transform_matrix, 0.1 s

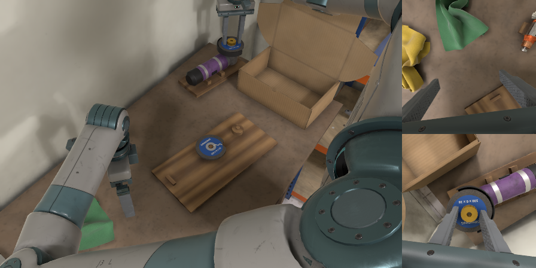R 627 -637 927, 0 0 -100, 76 66 0, 45. L 543 95 938, 0 0 -100, 72 -69 0, 128. Base. Camera 148 402 1730, 32 -55 -77, -85 -52 2
right matrix: -0.655 0.755 0.002 0.627 0.755 0.655 0.001 -0.637 0.000 0.002 -1.000 0.927; gripper: 0.045
left matrix: 0.692 0.722 0.002 0.543 0.722 -0.692 0.001 0.095 0.002 0.001 -1.000 0.938; gripper: 0.128
base: 0.000 0.000 0.000

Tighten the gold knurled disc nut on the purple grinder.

right matrix: -0.978 0.209 0.000 0.627 0.209 0.978 0.004 -0.637 0.001 0.003 -1.000 0.927
left matrix: 0.692 0.722 0.003 0.543 0.722 -0.692 0.001 0.095 0.002 0.002 -1.000 0.938
